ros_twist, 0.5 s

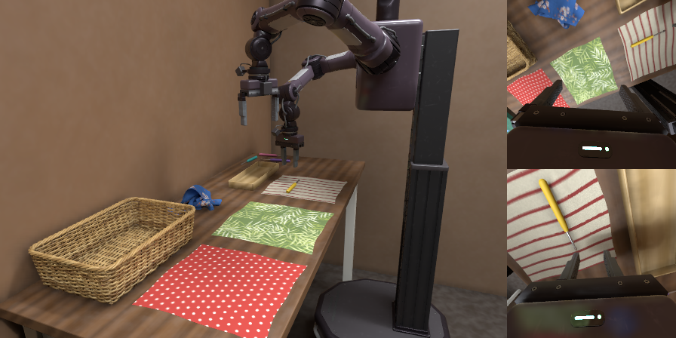R 393 -65 76, 0 0 -100, 94 -34 0, 45. L 404 280 312, 0 0 -100, -57 -82 0, 110. Base. Camera 49 1356 489, 32 -90 -29, -95 -33 -3

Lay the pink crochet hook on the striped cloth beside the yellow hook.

right_twist: {linear: {x: 0.092, y: -0.178, z: 0.000}, angular: {x: 0.01, y: 0.00, z: -0.61}}
right_gripper: {position: 0.045}
left_twist: {linear: {x: 0.000, y: -0.001, z: 0.000}, angular: {x: 0.00, y: 0.00, z: 0.00}}
left_gripper: {position: 0.110}
cmd_vel: {linear: {x: 0.000, y: 0.000}, angular: {z: 0.000}}
